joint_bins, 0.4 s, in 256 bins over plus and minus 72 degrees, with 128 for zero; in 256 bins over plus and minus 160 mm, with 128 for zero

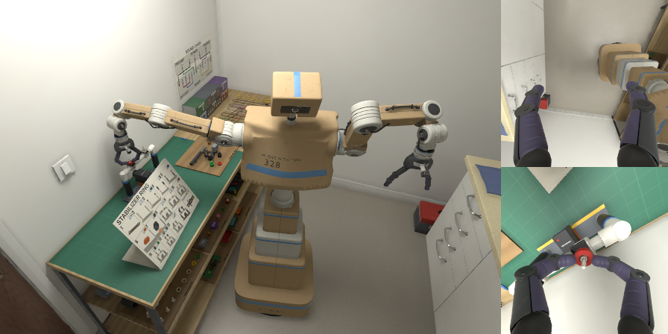R joints -16 110 -116 37 77 48 -159, 35 -784 202, -1 0 -100, 66 -75 -1, 21, tips 0 -20 129, 0 18 130. L joints 143 -13 81 114 84 54 -109, 223 454 384, 0 0 -100, 0 -100 0, 126, tips 0 75 146, 0 -74 147. Torso joints 526. Base. Camera 1109 -44 1164, -76 -9 -65, -12 99 1

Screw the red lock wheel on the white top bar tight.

129 130 130 132 124 129 136 13 128 125 129 128 133 130 128 128 128 128 128 128 128 255 128 128 128 128 128 128 128 128 128 128
